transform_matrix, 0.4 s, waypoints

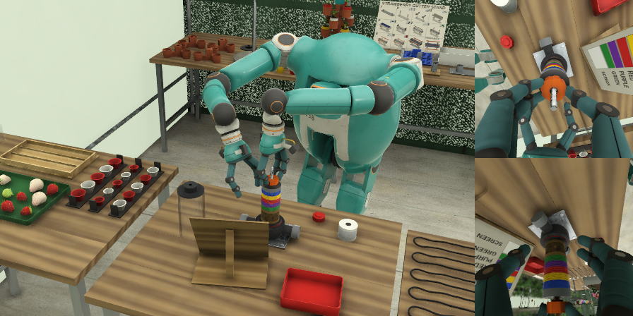R 578 -2 130, 7 47 -88, -99 14 0, 74, tips 0 -46 146, 12 45 147, -12 45 147. L 589 85 203, 0 0 -100, 100 -7 0, 29, tips 0 24 145, 12 -23 146, -12 -20 146. Base. Camera 1661 782 975, -69 -53 -49, -61 79 1
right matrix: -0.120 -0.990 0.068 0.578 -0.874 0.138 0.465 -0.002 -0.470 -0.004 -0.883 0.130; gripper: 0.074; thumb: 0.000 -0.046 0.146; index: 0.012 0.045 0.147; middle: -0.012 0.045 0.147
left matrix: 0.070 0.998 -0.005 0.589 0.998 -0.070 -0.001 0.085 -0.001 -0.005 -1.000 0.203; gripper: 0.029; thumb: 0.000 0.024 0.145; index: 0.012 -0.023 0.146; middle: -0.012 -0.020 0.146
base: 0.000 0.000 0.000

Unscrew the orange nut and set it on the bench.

right matrix: -0.120 -0.990 0.068 0.578 -0.875 0.138 0.465 -0.002 -0.470 -0.004 -0.883 0.130; gripper: 0.073
left matrix: -0.774 0.633 -0.003 0.589 0.633 0.774 -0.001 0.088 0.002 -0.003 -1.000 0.204; gripper: 0.014; thumb: 0.000 0.002 0.137; index: 0.012 -0.005 0.141; middle: -0.012 -0.007 0.142
